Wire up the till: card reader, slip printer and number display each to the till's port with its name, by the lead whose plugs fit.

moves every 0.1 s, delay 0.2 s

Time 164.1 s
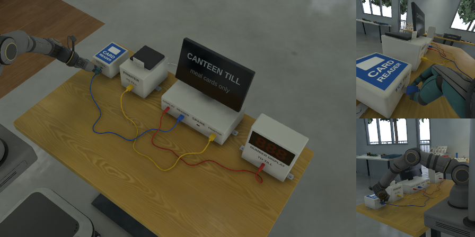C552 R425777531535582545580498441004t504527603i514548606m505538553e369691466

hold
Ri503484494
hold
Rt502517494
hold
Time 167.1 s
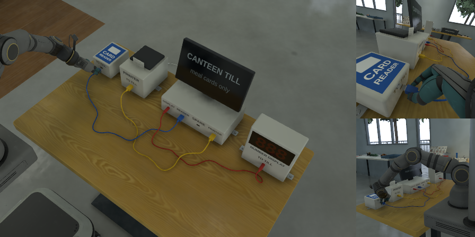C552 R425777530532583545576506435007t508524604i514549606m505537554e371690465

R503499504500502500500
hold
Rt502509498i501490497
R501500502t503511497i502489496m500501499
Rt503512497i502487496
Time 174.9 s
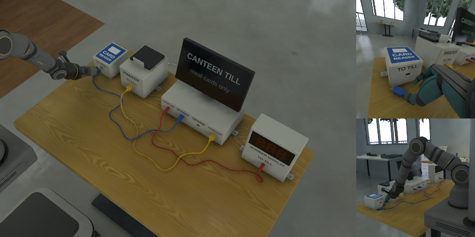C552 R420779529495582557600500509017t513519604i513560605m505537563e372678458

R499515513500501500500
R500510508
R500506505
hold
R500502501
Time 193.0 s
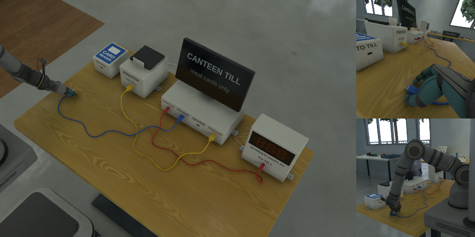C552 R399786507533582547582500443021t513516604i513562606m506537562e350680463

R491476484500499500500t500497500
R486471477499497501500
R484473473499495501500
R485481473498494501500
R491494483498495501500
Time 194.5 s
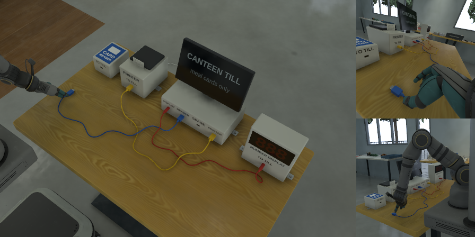C552 R393777497529583548586500449027t513512604i513566606m506537562e348669454

R508520518500510500500t500504500i500496500
R508519515500508500500t500504500i500495500
R507516511i500495500
R506510506t500504500i500495500
R504506504t500504500i500495500
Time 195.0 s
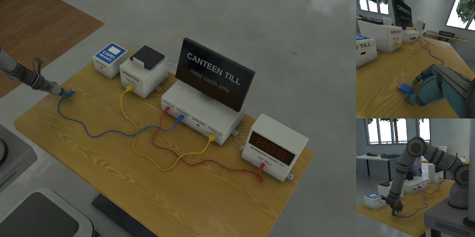C552 R396784503535583544579499438017t513519604i513559605m506537562e350677461

Ri500495500
Rt499504500i500495500
R501502500t499504500i500494500
Rt499504500i500494500
Rt499501500i500497499
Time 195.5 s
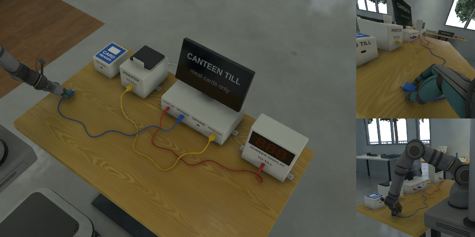C552 R397786505535583543578499438009t513523604i513553606m506537562e351680463

Rt500506498i501492497
Rt501512496i503487495m500500497
Rt501515495i503485494
hold
R501500500m500500497
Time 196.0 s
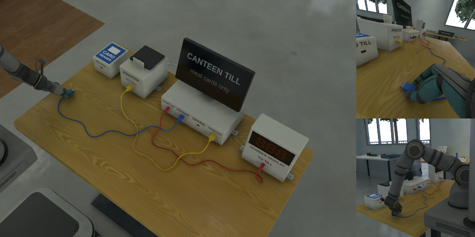C552 R397786505535583544578500438007t514525604i514550605m506537560e351680463

R501492500
R503482501m500500497
R512471508501499500500t500512497i501488496
R524468517501498500500t500508498i500492498m500500498
R538477529501498499500t500506498i500494498m500500498
R547490537500497499500e519514508
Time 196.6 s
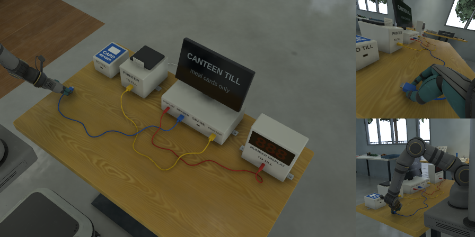C552 R397782506535583544579500438006t513525604i514550605m506537556e352677461

R548500538500497499500t501507498i501492497
R544503536t501509498i501491497m500500499
R533503530501498500500t502511498i502490497
R523502523t501512497i502489496m500501499
R514501516t501514496i502487496
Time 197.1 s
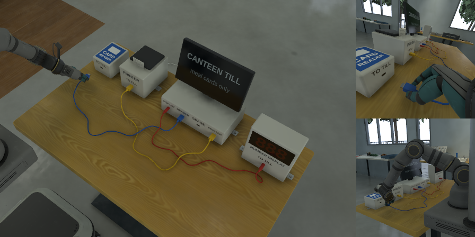C552 R415777520534583545581499441007t513524604i513550605m506537554e360681463

R508501509t500509497i501491497
R504500504t501506498i501493498
R502500501
Rm500499501
hold
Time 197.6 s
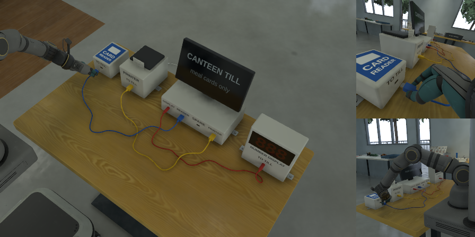C552 R421777527533582546581500442007t513525604i513551605m506538553e364687465

hold
R503500501
R506500503
R507500505499500500500
R507499506
R506500505
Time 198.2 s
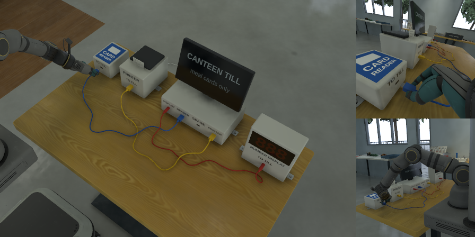C552 R422777528533582546581500442007t514524604i513551605m506537554e365688465

R505500504
R504499504500501501500
R502499503
R502499503500501500500t500508499
R502500503500501500500t501509498i501491497
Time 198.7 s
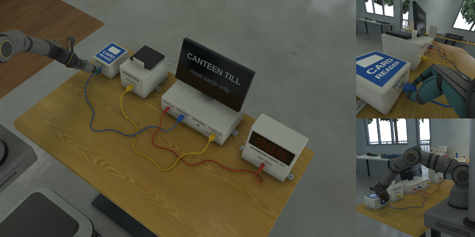C552 R425778530533583545581499442007t514524604i513551605m506537554e367690466

Rt502511498i502490497m500501499
Rt503512497i502488496
Rt503513496i502487495
Rt503515495i502485494
hold
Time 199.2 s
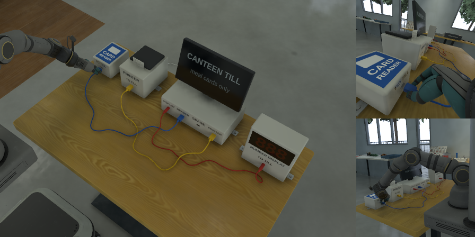C552 R425778531533583544580499440007t512525604i513551605m506538553e367691466

Rt504518494i503482493
R502499502499502501500t505528488i505473486
R502498504498504502500t506532485i507469483
R502499505498505502500t506532484i507469482
R503499506499505501500
R504500506500505500500i507468482
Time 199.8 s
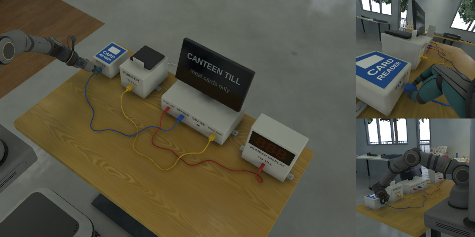C552 R425777531534584543579499439006t512526604i513550605m506538553e368692466

R504500507500505500500
R504500507500505500500
R504500507501504500500
R503500506501503500500t511529485
hold
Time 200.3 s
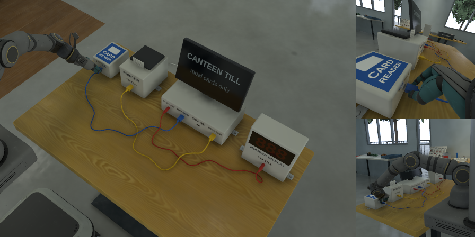C552 R425777532536585538574499433004t509528603i513551606m506538553e369696467

hold
R503501505
hold
R503501504501498499500t510522491i505474488
R503501500502491498500t504508498i502490497
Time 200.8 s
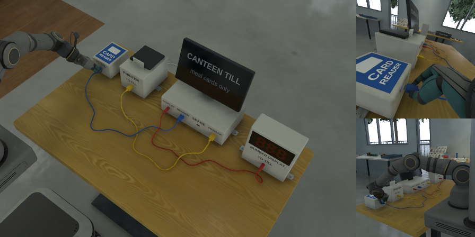C552 R425777532537585538572499430004t508529603i513552606m506538553e369697468

R503501495503485497500t500499500i500501500
R501501494504486498500t500499500i500501500
R499502493503491499500t500498500i499501500
R495502491i500502500
R492502488t501495500i500505499m500500501
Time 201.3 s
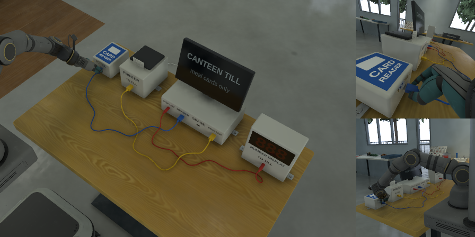C552 R426777532534583544580499440007t508526603i513554606m506538553e368692466

R491503488t503493500i500505499m500501503
R493502490t504495501i500503499m500500505
Rt503498501i500501500m499500505
Rt502500501m499499504
hold
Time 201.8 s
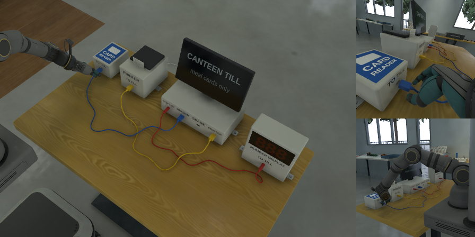C552 R423778527533582547582500443016t510520603i513559605m506538556e365688465

Rm500500502
Ri500499500
Rt501503500i500497500m500499503
R502501498t501505500i500495500
R503501497i500495500
R503501497t500504500i500495500
Rt500504500i500495500
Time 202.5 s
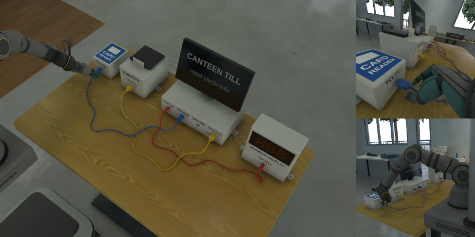C552 R422779527533582547582500443011t513523604i513556605m505536562e365687465

Rt500504500i501494500
Rt500504500i501494500
Rt500504500i501494500
Rt500504500i501494500
R500499501t500504500i501494499
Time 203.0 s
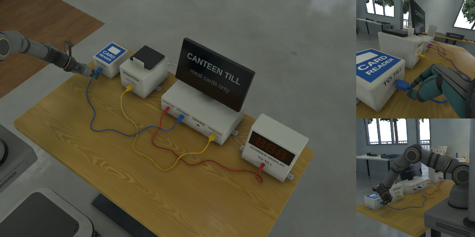C552 R423779526533582547582500443001t513529604i514548606m505536562e365687465

R499499502t500503499
R499498504t501508498i501490497m500500499
R499498505t502513496i502486495m500500497
R501497507t502515494i503483493
R503497508t503516494m500500497
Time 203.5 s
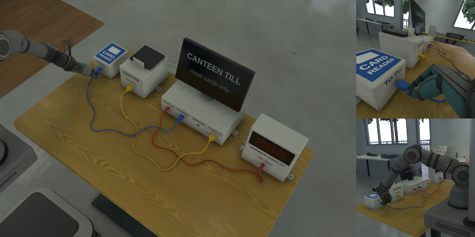C552 R422779527533582547582500443000t512530605i514545606m505536562e365687465

R504497509m500500497
R505498511501500500500t504515495
R505499512m500500497
R506499513
hold
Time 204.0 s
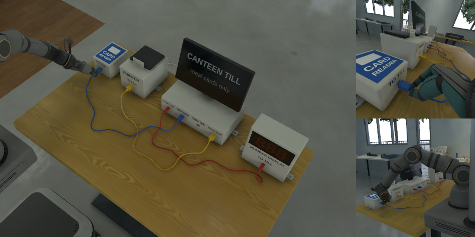C552 R423778528533582546581500442000t509532604i513546606m505537557e366688465

Rm500500498
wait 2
R505501509m500501498
R506501511
hold
R505501510
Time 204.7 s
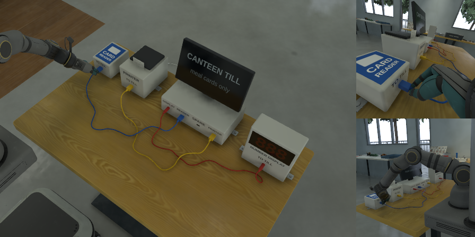C552 R423777530533582546581500442000t509533604i513547606m505537554e367689466

R504501506e496501501
R502501501
R501501498
R500501497
R500501497
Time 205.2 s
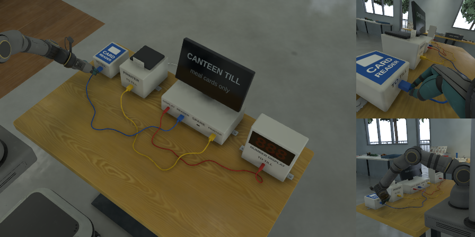C552 R423777529533582546581500442000t509533604i513547606m505538553e366689466

R500501498
hold
hold
R500501498
Rt503508497i502491496m500500502
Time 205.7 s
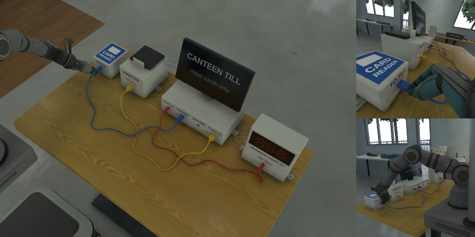C552 R423777529533582547582500442000t511532604i514546606m505538553e365688466

Rt502495499i500505499m500500504
Rt501487500i499515500m500498507
R501499499t500486500i498517500m500499507
hold
Rt500495500i500505499m500500502
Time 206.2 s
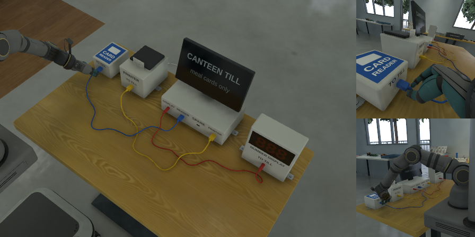C552 R423778528533582547582500442008t513525604i513553606m505536558e365688466

Ri500501500m500500502
hold
R500498499t500498500i500502500
R498492497t500495500i500504500
R495483493
R489470484t500497500
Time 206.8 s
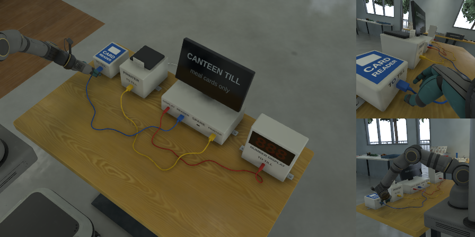C552 R423777528533582547582500442020t512517604i513562606m505536562e365688465

R483461475
R477456467
R474456463
R475462464
R479468469
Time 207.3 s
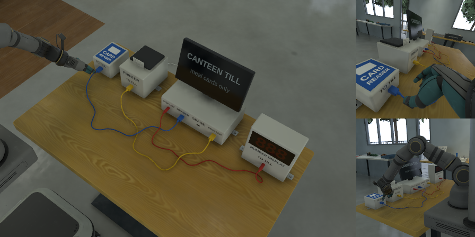C552 R417765521533582547582500443026t512513604i513566605m505536563e361674458

R485477477
R490484485
R495492492
hold
hold
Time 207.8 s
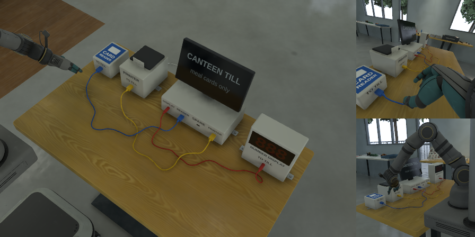C552 R409752509533582547582500443026t512513604i513566605m505536563e357661445

hold
hold
hold
hold
hold
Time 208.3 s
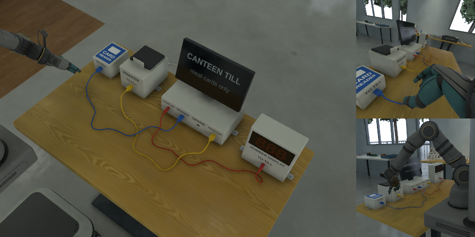C552 R408751508533582547582500442026t512513604i513566605m505536563e357660445

hold
hold
hold
hold
hold
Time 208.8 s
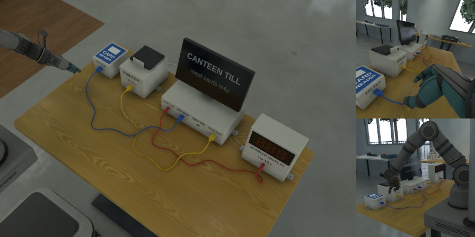C552 R408751508533582547582500442026t512513604i513566605m505536563e357660445

done
